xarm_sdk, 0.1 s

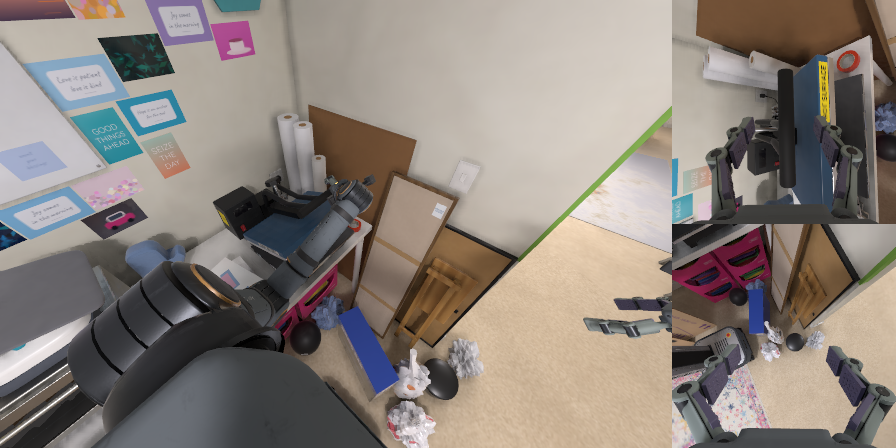R 636 -230 404, 16 47 -87, 89 -44 -7, 106. L 578 461 400, 45 69 -57, 1 -64 -77, 78. Camera 129 66 873, 52 45 -72, 66 -76 0
right.set_servo_cartesian([636.4, -230.4, 404.3, -175.2, -29.4, 61.2])
right.set_gripper_position(850)
left.set_servo_cartesian([578.1, 461.1, 399.7, -126.7, -17.1, -20.8])
left.set_gripper_position(623)

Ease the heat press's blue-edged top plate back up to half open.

right.set_servo_cartesian([636.8, -229.8, 404.4, -175.3, -29.4, 61.2])
left.set_servo_cartesian([564.5, 440.4, 416.5, -126.9, -16.9, -20.4])
